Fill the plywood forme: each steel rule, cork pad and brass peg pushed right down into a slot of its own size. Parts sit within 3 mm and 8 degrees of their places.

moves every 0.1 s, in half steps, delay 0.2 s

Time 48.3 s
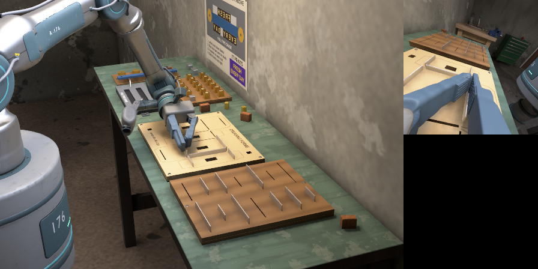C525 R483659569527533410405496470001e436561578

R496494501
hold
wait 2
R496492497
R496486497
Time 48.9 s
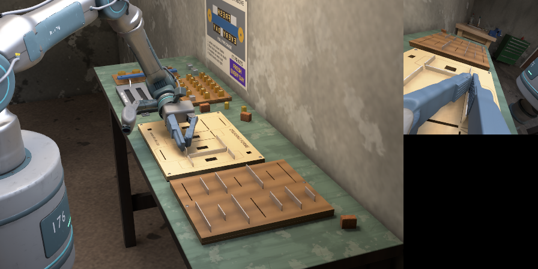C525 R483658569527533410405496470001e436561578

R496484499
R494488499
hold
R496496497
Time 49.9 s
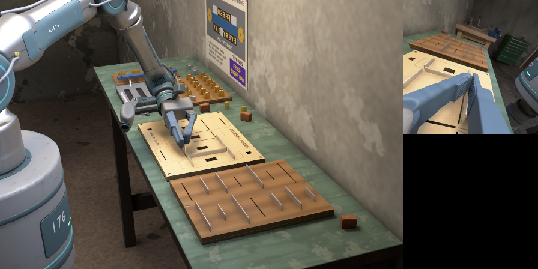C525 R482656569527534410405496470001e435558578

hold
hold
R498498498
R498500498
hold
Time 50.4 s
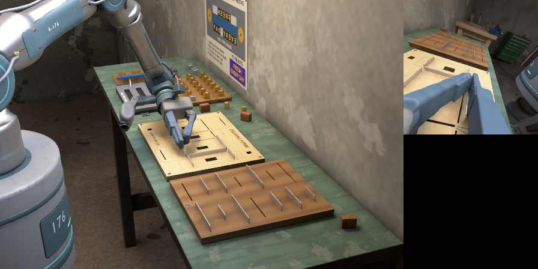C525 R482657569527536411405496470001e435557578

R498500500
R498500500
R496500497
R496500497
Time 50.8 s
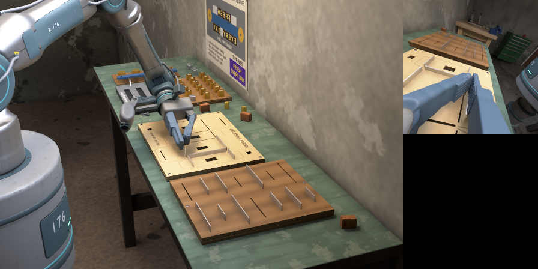C525 R482657569527536411405496470001e435558578

R498502498
hold
R498500498
R496500497
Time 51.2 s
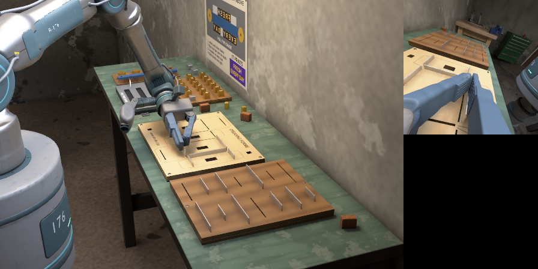C525 R482658569527536411405496470001e435558578

R496502497
hold
R498496498
hold
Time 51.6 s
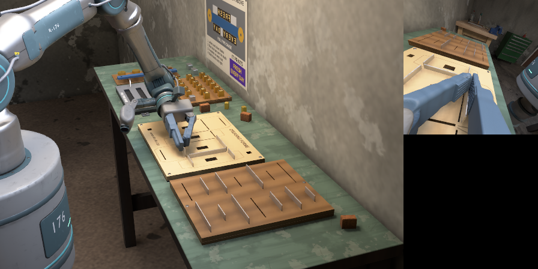C525 R482658569527535411405496470001e435559578

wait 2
R498498500
hold
R498498500500498500500
hold
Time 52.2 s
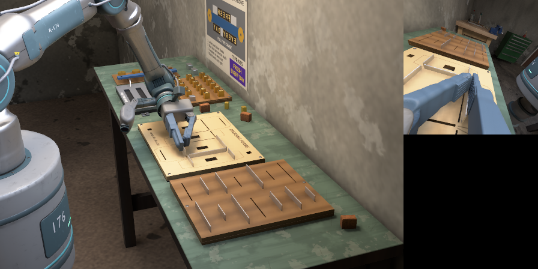C525 R482658569527536411405496470001e435559578

R500500500500498502500
R502500500
R504500501
R506502501
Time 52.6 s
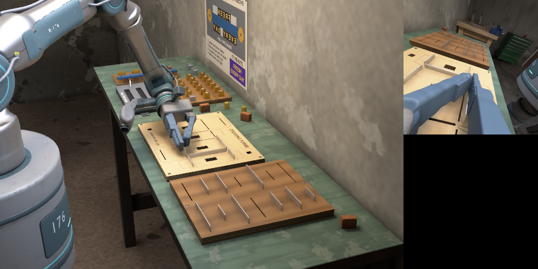C525 R482658569528535411405496469001e435559578

R505502497
R502500492
R500498488
R500500492498500498500
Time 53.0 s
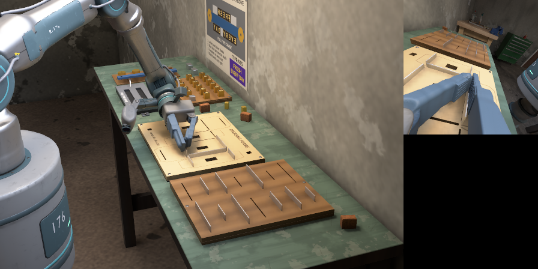C525 R483659570527536411405495469001e436560578

R496502497493500497500
R494506501489500496500
R494504501489500496500
R496502499
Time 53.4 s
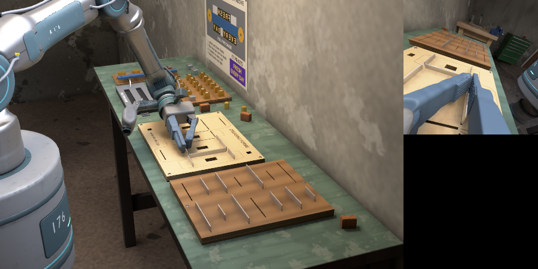C525 R483660569528532410405495469001e436563579

hold
hold
R496498497500500500510
R496498497500500500507
hold
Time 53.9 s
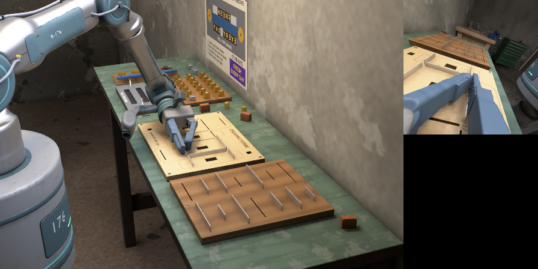C525 R483661569528529408405496469001e436565579

hold
hold
hold
hold
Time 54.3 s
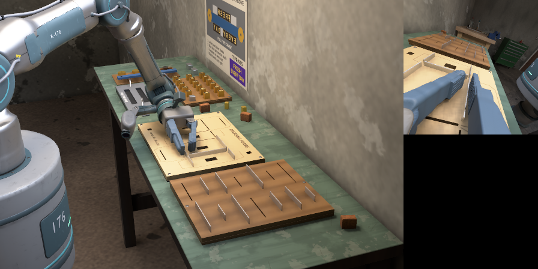C525 R482661569528529408405495469013e436566579

hold
hold
hold
R496486497
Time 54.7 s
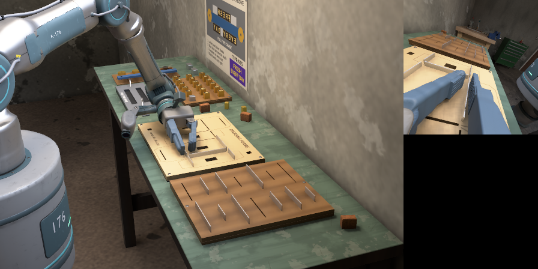C525 R482661569528529408405495469013e436566579

R494474497
R497468495
R500470490
R504476466
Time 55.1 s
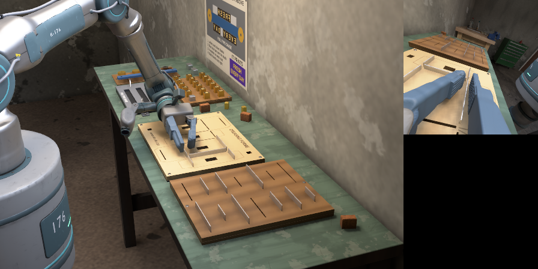C525 R482658569528529408405495469013e435563579

R507484440
R513488411
R517490391
R519490381
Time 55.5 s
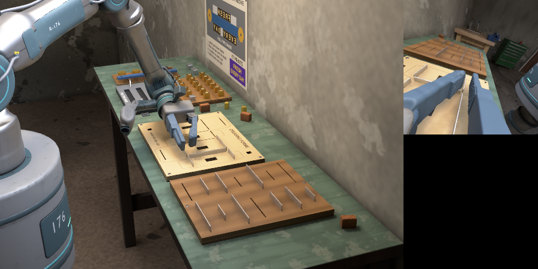C525 R483654560528529409405495469013e437556576

R519492379
R519494379
R519496379500500502500
R519498379
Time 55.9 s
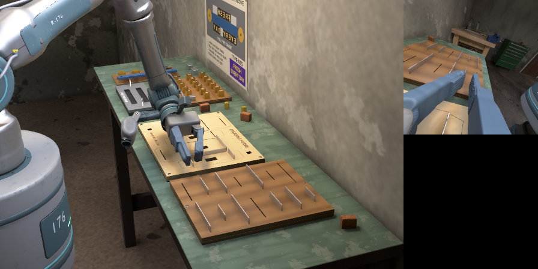C525 R488653532528529409405495469013e447545565

R519500379
R519504379
R518504383
R518506394
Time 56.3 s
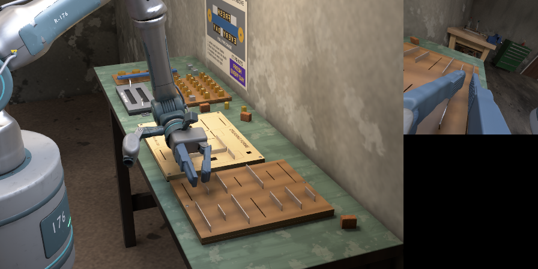C525 R492653507528529409405494469013e457542553

R515504409
R510504439
R504502468500500500500
R500500490
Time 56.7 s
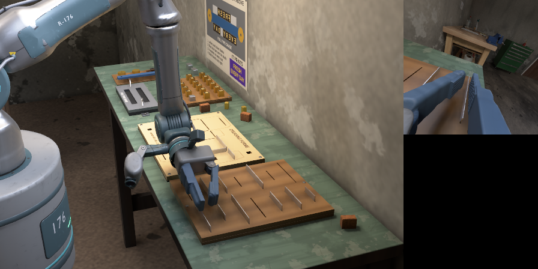C525 R495655489528529409405494469013e465542542

R499498496
hold
hold
hold
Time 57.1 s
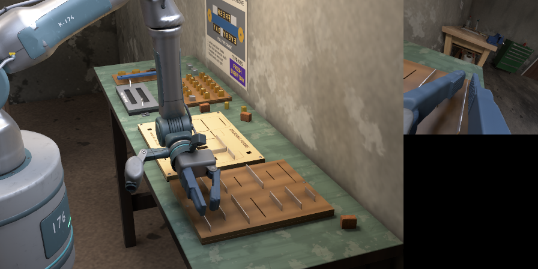C525 R495655487528529409405494469013e466542541

R498506498498500502500
R496516497
R496520497
R498518500
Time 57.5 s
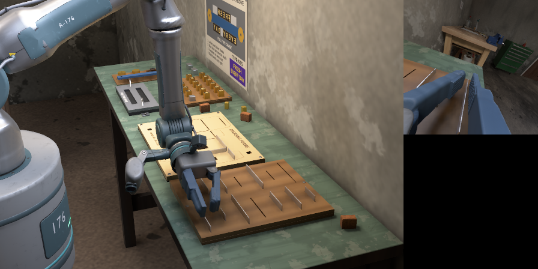C525 R495657487528529408405493469013e467544541

R498514500
R498510498
R498504498
hold
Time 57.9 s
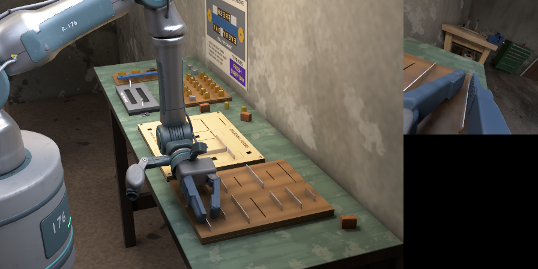C525 R495660487528528408405493469013e468547542

hold
R500498500
R502498500500500500487
hold
hold
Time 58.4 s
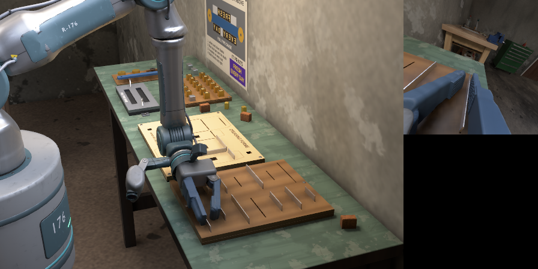C525 R495660487528528408405493469013e468548542

hold
hold
hold
hold
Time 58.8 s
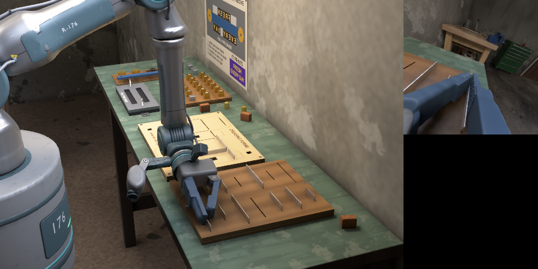C525 R496660487528528408405493469001e468548542

hold
R498484500
R500470500
R500458500
R498458502498498500500
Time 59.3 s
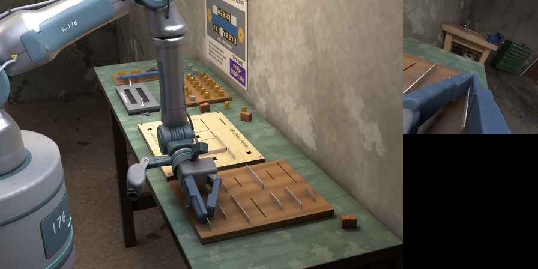C525 R496659488528528408405493469001e468547542

R498468520500490500500
R500480543500480500500
R499486577500466500500
R500488608500452500500
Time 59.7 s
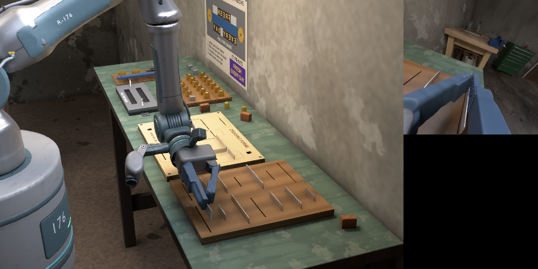C525 R496652492534529411408493462001e463539543

R500490626502444502500
R501492633504442503500
R501494633504442501500
R501496635504440501500
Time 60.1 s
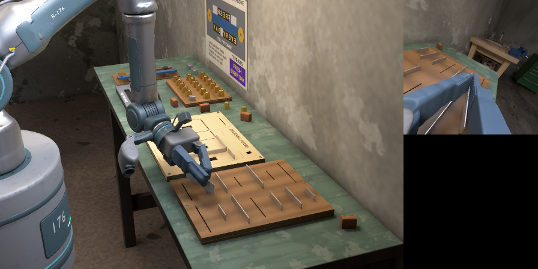C525 R497650517564530429428492431001e449536557

R500498636502440500500
R500500638502440502500
R498502638502440502500
R496502638504438503500
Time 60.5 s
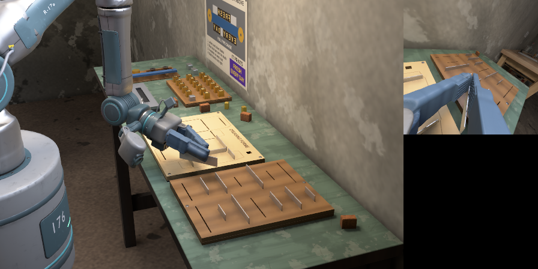C525 R498650546587531463463493407001e438535566

R494504637504438501500
R494506635504440501500
R494508625502446500500
R494508605502452500500
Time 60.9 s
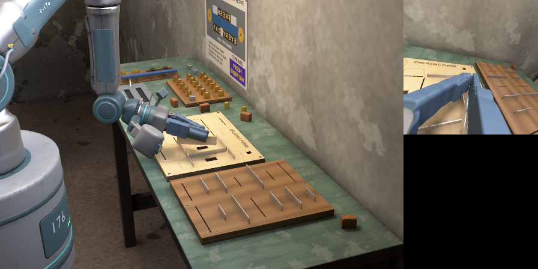C525 R497651575595532503505494400001e433535569

R497508571502466500500
R499510536502482500500
R500514512502492500500
R500516502
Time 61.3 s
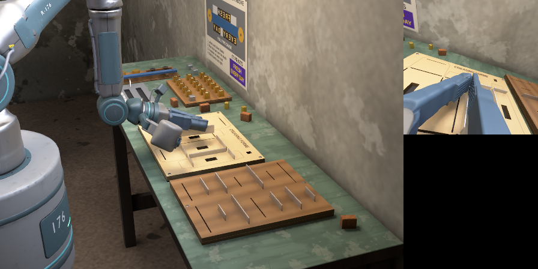C525 R497654592591533526529495405001e434538570

R500508498500500500500
R498500498
hold
hold
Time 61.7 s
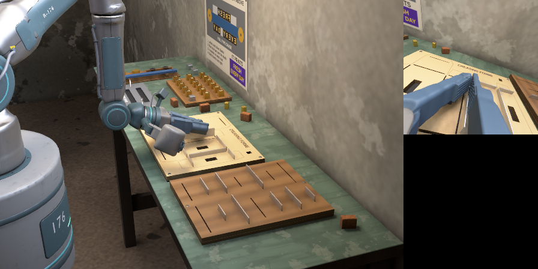C525 R497656592590533527530496405001e435540571

hold
R498502500
R498506500500498500500
R498508500
R498508498
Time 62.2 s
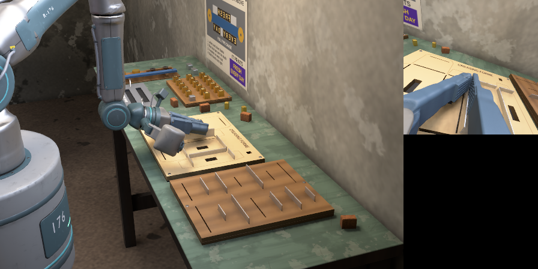C525 R497657592590533528531496405001e435541571

hold
R496500501
R495500503
R495500503
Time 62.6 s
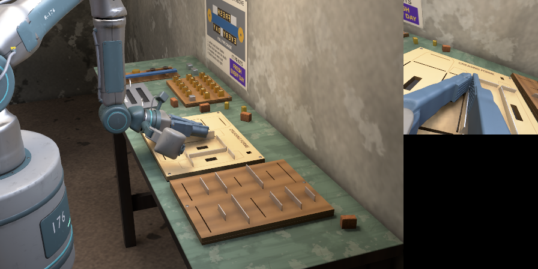C525 R497659592590533528531496405001e436542571

R499500504
R504498501
R504500499500500498500
R501502496501500496500
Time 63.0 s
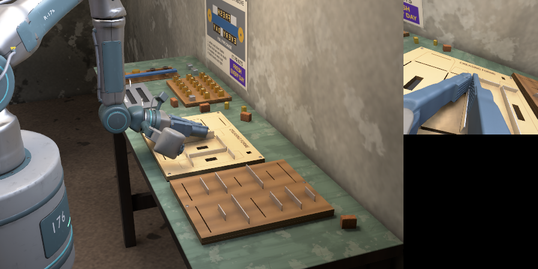C525 R497659593590533528531495405001e436543572

R497504495501500494500
R497506495501500494500
R497504495
hold
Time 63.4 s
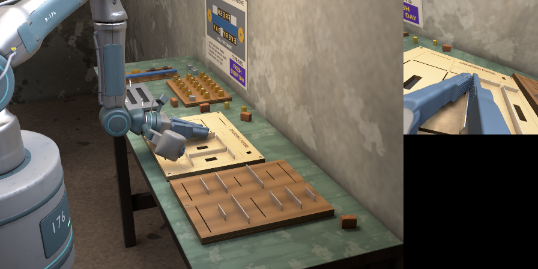C525 R497660593591530528531495405001e436546573

hold
hold
R498498498500500500510
R498498498500500500507
hold
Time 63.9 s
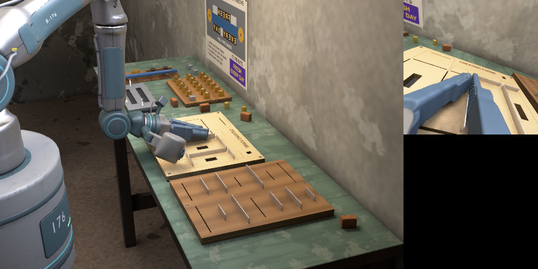C525 R497661593591530528531495405006e436547573

hold
hold
hold
hold
